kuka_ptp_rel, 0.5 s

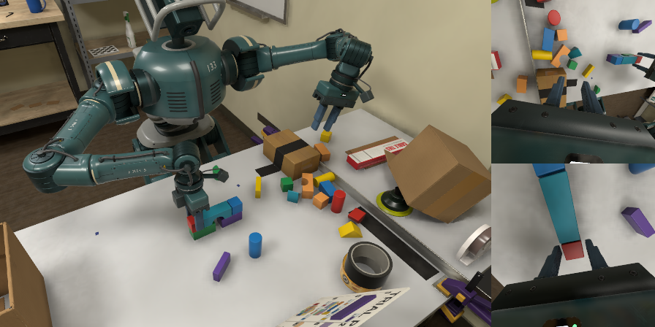R joints 83 44 -86 113 85 -91 -20, 411 -155 65, 1 0 -100, 100 0 1, 46. L joints 110 59 -89 99 118 -96 35, 432 242 242, -6 -30 -95, -17 -94 31, 33. Torso joints 260. Base. Camera 999 -353 744, -67 41 -63, 52 85 0

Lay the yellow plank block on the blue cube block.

R: PTP_REL {A1 4.01, A2 1.28, A3 3.80, A4 0.29, A5 5.59, A6 -4.43, A7 2.12}
L: PTP_REL {A1 -1.94, A2 -3.04, A3 -0.72, A4 9.28, A5 -4.32, A6 3.93, A7 3.83}
